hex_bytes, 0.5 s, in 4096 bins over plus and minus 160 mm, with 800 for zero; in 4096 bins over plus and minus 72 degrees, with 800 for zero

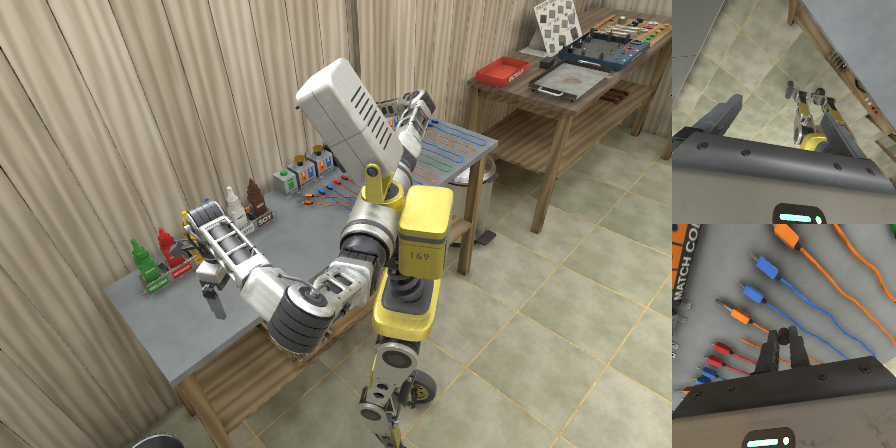R 70 1025 1588, 0 100 0, 100 0 4, 15. L -292 734 646, 0 100 0, 29 0 96, 110. Base. Camera 1095, -6 65 76, 100 9 0

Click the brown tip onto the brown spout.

58F35C5E1801803717FFF800800800800800800000800800800
